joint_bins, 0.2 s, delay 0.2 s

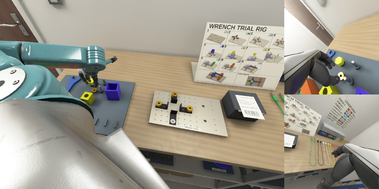R joints 145 50 -124 100 94 -65 46, 538 -279 345, 1 1 -100, 100 0 1, 96, tips 15 -12 123, 21 106 124, 4 106 125. L joints 102 111 -119 132 43 -102 131, 209 564 72, -2 5 -100, 29 -96 -5, 34, tips 16 -22 124, 24 -71 125, 6 -71 125. Torso joints 346. Base. Head 50 50. Camera 105 59 518, 42 49 -76, 76 -65 0

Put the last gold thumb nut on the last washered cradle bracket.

128 128 128 128 128 128 128 255 128 128 128 128 128 128 128 128 128 127 127 127 127 128 129 129 90 128 128 128 128 128 128 128 128 128 128 128 128 128 128 128
